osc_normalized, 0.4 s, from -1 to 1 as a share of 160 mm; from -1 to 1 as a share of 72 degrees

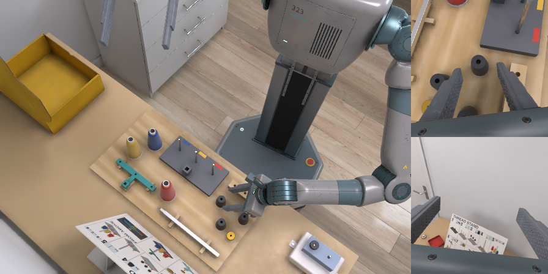R 518 -310 722, 89 36 -29, 33 -93 -13, 128. L 515 -23 74, 9 -57 -82, -98 -17 1, 58. Camera 969 92 1403, -42 -20 -89, -48 88 2

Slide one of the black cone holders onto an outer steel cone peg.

[-0.001, 0.003, 0.001, 0.000, 0.000, 0.000, -1.00, 0.018, -0.123, -0.170, 0.003, -0.005, 0.000, 0.09]
